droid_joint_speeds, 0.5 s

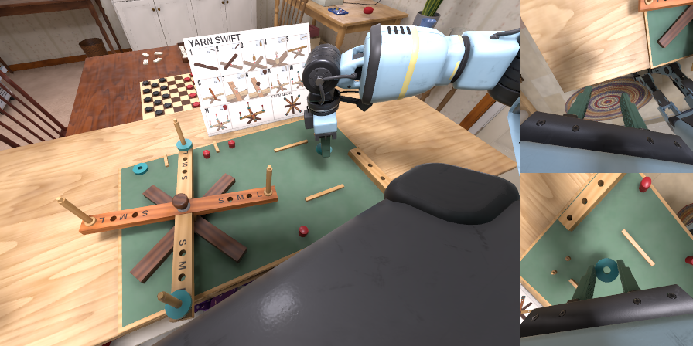R joints 130 63 -113 108 -90 93 -9, 442 -396 912, -16 -21 -97, -79 62 0, 38. L joints 109 67 -57 116 100 -114 11, 415 354 1064, 0 0 -100, -63 -77 0, 50. Torso joints 412. Base. Head -30 51. Camera 177 -38 1312, 54 -32 -78, -51 -86 0

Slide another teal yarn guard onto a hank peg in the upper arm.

[0.21, -0.14, 0.27, 0.34, 0.34, 0.06, 0.47, 0.71, 0.00, 0.00, 0.00, 0.00, 0.00, 0.00, 0.00, 0.54, 0.001, 0.000, 0.000, 0.000, 0.00, 0.00]
